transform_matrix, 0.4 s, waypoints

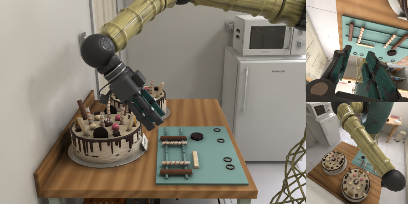R 785 42 170, -57 18 -80, -38 -92 6, 35. Base. Camera 1002 799 512, -26 -90 -35, -96 28 -2
matrix: 0.732 -0.380 -0.566 0.785 -0.337 -0.923 0.184 0.042 -0.593 0.056 -0.804 0.170; gripper: 0.035
base: 0.000 0.000 0.000

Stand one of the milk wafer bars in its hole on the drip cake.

matrix: 0.725 -0.321 -0.610 0.776 -0.248 -0.947 0.203 0.080 -0.642 0.005 -0.766 0.084
